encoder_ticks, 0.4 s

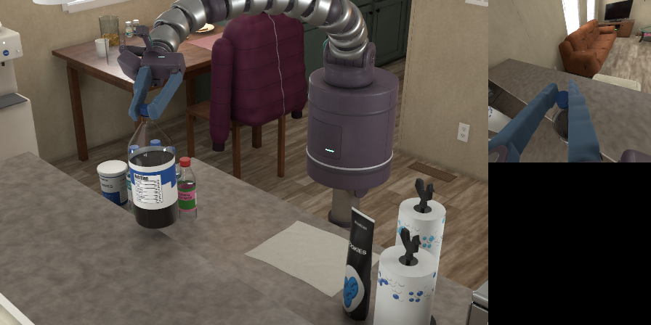R joints -19 19 20 8 46 17 102, 913 75 515, 75 53 -38, 57 -82 -2, 25. Torso joints 435. Camera 1734 1261 1105, -62 -64 -45, -71 70 -1
1827,2267,2281,2139,2568,2240,3206,25,435

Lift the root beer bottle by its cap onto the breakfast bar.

1875,2299,2234,2108,2566,2215,3360,0,436
